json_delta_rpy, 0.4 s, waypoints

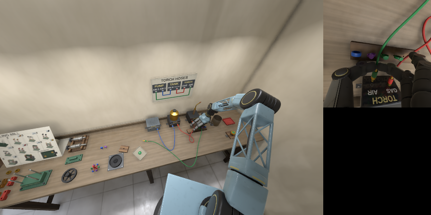R 800 6 839, -6 20 -98, -58 79 20, 0, tips 0 -14 159, 30 95 176, 0 8 161, -30 94 176. Base. Head 15 45. Camera 19 225 1814, 68 19 -71, 27 -96 0

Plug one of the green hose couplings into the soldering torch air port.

{"arm": {"position": {"x": 4.2, "y": 1.8, "z": -0.1}, "rotation": {"roll": 0.6, "pitch": 0.6, "yaw": 0.8}, "thumb": {"thumb_x": 0.0, "thumb_y": 6.9, "thumb_z": -3.9}, "index": {"index_x": 0.0, "index_y": 0.1, "index_z": -0.1}, "middle": {"middle_x": 0.0, "middle_y": -10.1, "middle_z": -5.3}, "ring": {"ring_x": 0.0, "ring_y": 0.1, "ring_z": -0.1}}}
